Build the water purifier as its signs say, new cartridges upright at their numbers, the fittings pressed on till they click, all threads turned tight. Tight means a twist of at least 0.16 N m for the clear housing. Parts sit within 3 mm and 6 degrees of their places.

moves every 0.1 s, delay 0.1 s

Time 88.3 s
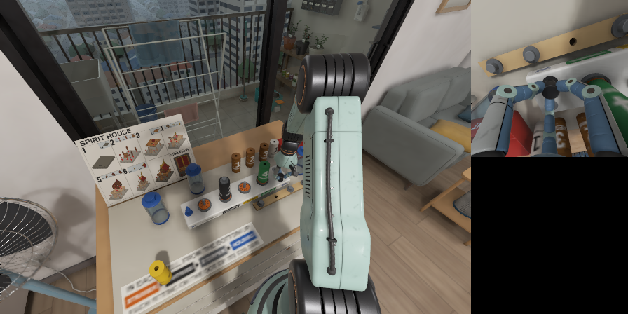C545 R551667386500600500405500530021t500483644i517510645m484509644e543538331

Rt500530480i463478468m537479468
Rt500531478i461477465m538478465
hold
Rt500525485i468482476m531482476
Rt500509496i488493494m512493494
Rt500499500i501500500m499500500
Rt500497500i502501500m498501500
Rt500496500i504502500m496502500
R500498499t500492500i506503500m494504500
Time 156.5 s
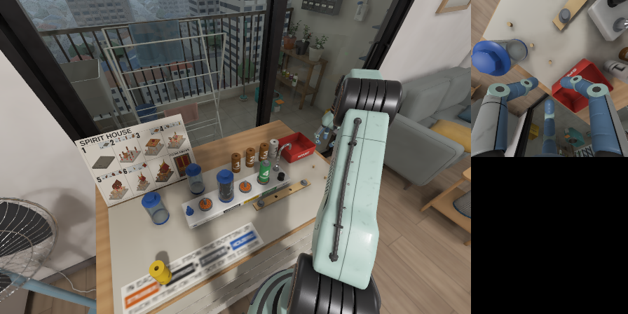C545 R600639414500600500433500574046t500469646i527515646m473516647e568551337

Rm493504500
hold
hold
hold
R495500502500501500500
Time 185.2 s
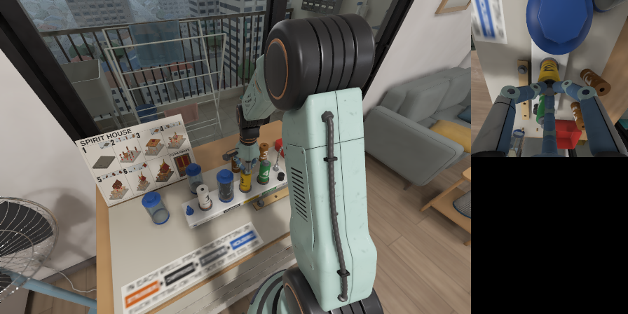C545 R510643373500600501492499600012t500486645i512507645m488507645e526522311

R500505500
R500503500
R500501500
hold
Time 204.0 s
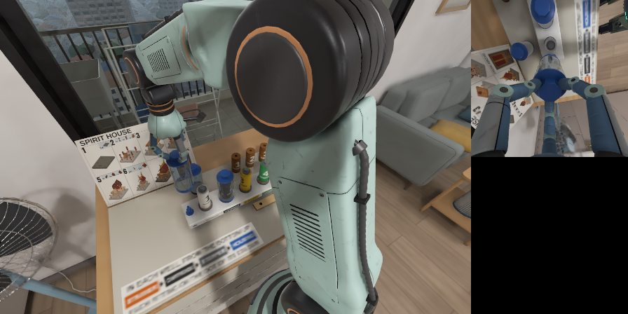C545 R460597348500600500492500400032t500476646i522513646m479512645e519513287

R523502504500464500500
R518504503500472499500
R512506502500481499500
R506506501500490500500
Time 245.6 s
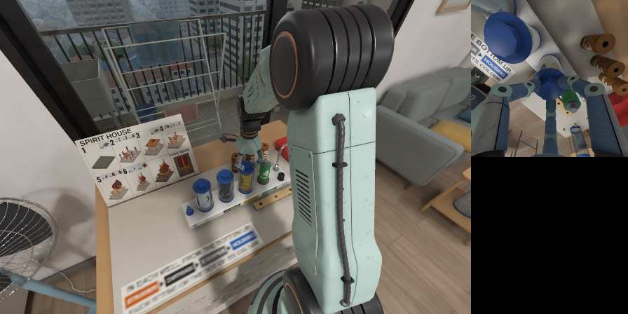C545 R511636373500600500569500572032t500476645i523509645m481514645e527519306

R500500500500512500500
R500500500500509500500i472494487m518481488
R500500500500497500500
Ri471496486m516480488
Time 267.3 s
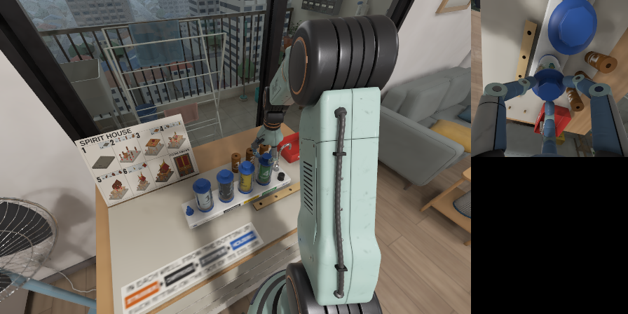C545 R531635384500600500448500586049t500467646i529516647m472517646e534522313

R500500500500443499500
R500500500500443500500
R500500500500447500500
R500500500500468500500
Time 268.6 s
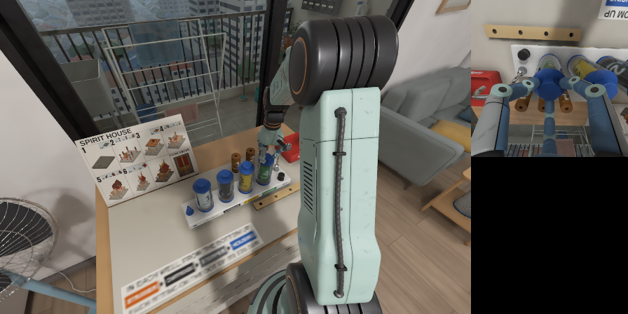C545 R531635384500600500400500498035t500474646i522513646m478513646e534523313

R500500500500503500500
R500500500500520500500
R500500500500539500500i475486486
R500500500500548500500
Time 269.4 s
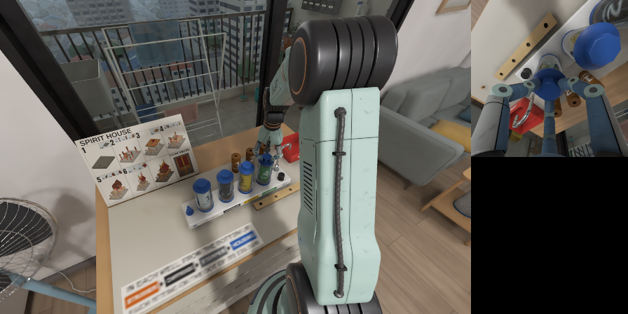C545 R531636384500600500441500581032t500475646i521512646m479512645e534523313

R499500500500549501500
R499500500500550500500
R499500500500548500500
R499499500500539500500
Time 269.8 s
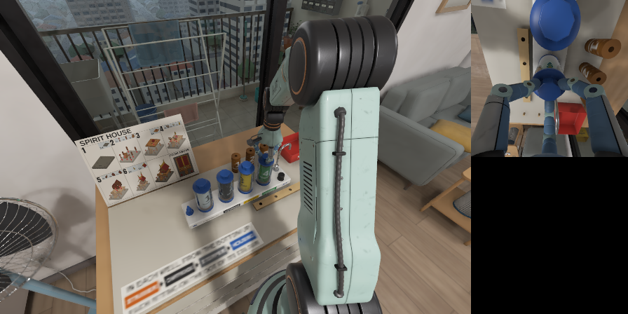C545 R531636384500600500512500599032t500475646i521512646m479512645e534523313

R499499500500529501500
R499500500500524501500
R499499500500524500500
R499499500500524500500
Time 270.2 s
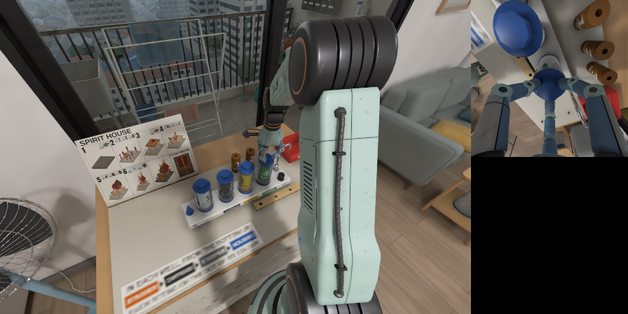C545 R531636384500600500554500584032t500475646i522511646m480513645e534523314

R499500500500523500500i473488485m522484486
R499499500500518500500
R499499501500512500500i472490485m520481486
R499500501500509501500
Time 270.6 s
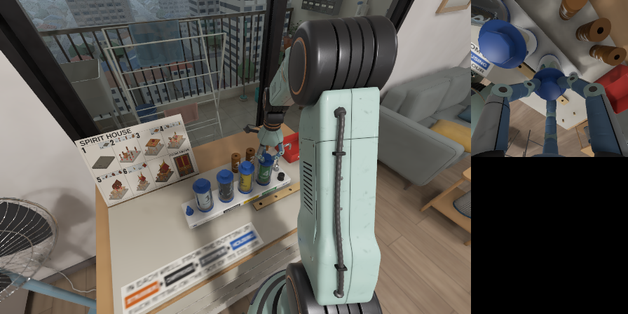C545 R531636384501600500576500565032t500476646i523509646m482515645e534523313

R499499501500509501500
R500500500500497499500i471491485m520480487
hold
hold
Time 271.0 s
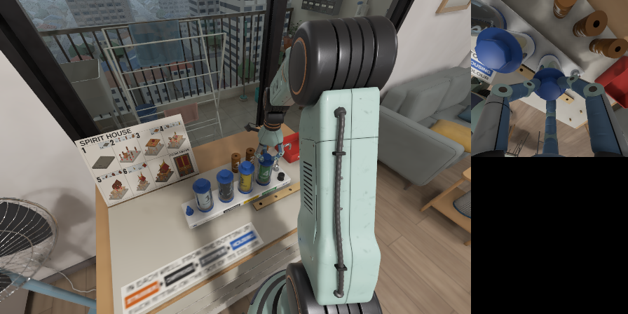C545 R531636384501600500577499563032t500475646i522510646m481513645e534523313

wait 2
Rt500511496i484494493m512489493
R500499500t500501500i498499500m501499500
R500498500t500498500i501501500m498501500
R500496500t500496500i503502500m497502500
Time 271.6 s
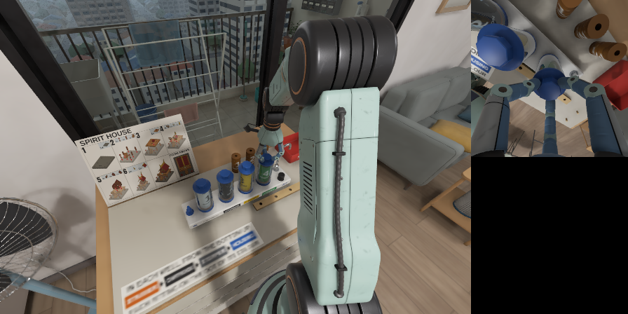C545 R531635384501600500577499564036t500474646i524511647m479514646e534523313

R500490500t500491500i508505500m491504500
R500484498t500488500i511508500m488506500
R500482490t500491500i508507500m490504500
R501482479i504504500m494502500
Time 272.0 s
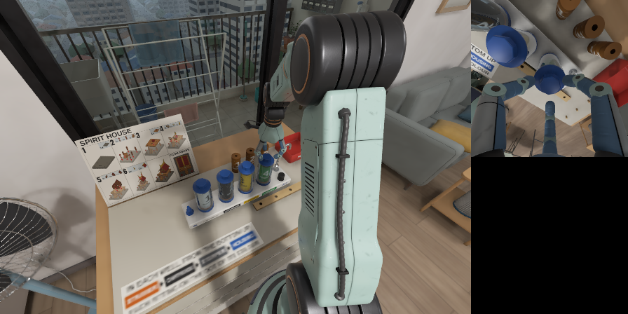C545 R531630382501600500577499564059t500462646i533518646m469519646e534520309

R502484464500500501500
R502485453
R503486451
R502487455
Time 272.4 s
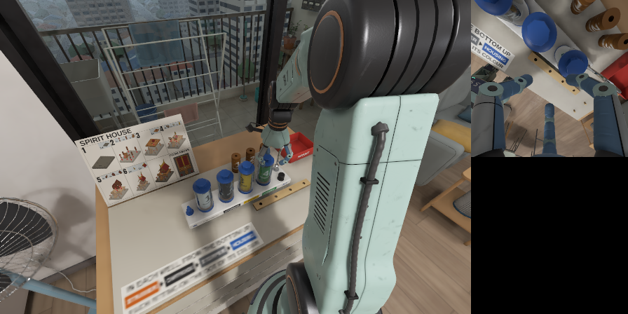C545 R533623364500600501577499564062t500461646i534519646m466519646e535512292

R502490468
R501491480
R501493492
R500495498
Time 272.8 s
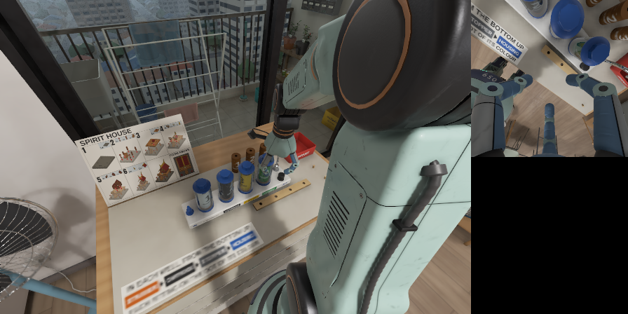C545 R533619354500600501577500564062t500461646i534519646m466519646e536509281

hold
hold
hold
hold
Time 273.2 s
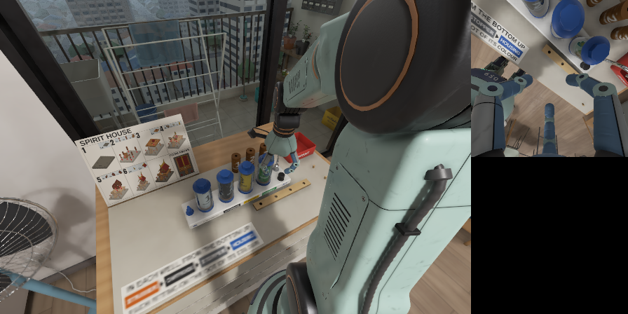C545 R533618354500600500577500564062t500461646i534519646m466519646e536509281

hold
hold
hold
hold
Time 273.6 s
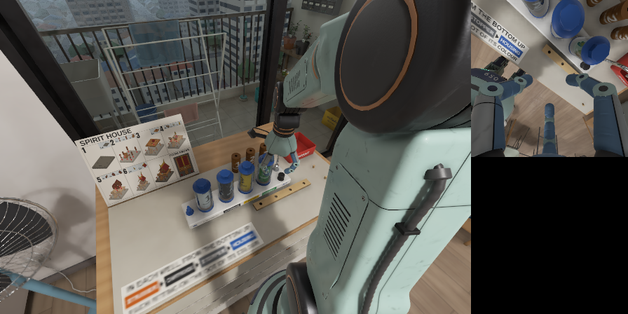C545 R533618354500600500577500564062t500461646i534519646m466519646e536509281

hold
hold
hold
hold
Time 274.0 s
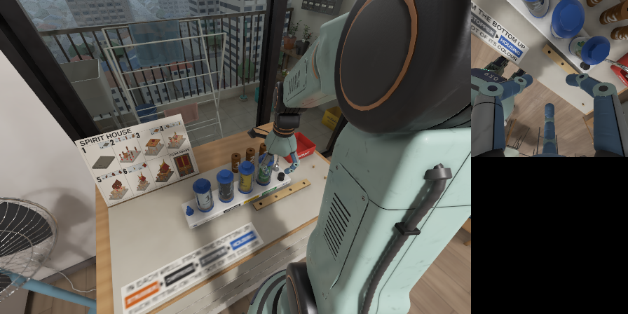C545 R533618354500600500577500564062t500461646i534519646m466519646e536509281

done
